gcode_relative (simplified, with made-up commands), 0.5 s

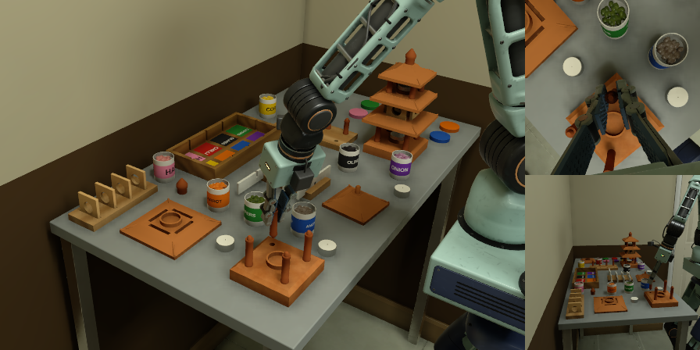R 408 160 104, 30 -16 -94, -45 -89 1, 15. Base. Camera -94 974 748, 47 -72 -51, -82 -56 4

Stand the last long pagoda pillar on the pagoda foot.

G91 G1 X-0.4 Y1.0 Z-9.1 A0.0 B0.0 C0.0 S10.0
